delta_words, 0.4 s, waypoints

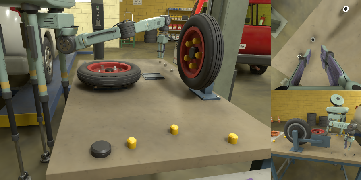R 204 276 1471, 0 100 0, -56 0 -83, 30. Base. Camera 357, 1 35 93, 100 -3 0

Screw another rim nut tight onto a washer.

R right 26 down 17 near 5 ccw 32 B500501500
